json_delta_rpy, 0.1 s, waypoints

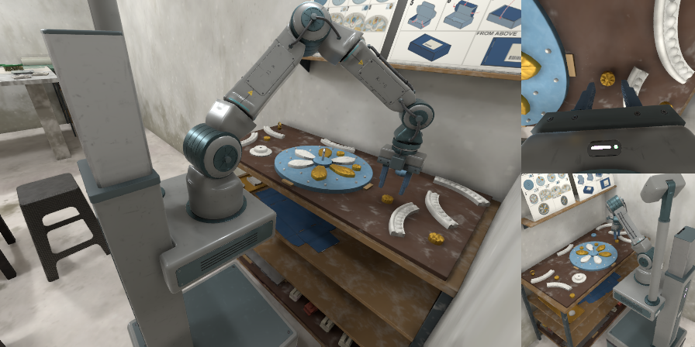R 516 -262 67, 0 0 -100, 17 -98 0, 48. Base. Camera -199 -502 458, 55 68 -49, 78 -62 2

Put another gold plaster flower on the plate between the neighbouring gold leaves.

{"arm": {"position": {"x": 0.0, "y": 0.9, "z": -20.1}}, "base": {"forward": -0.3, "left": 0.0, "turn_left": 0.0}}
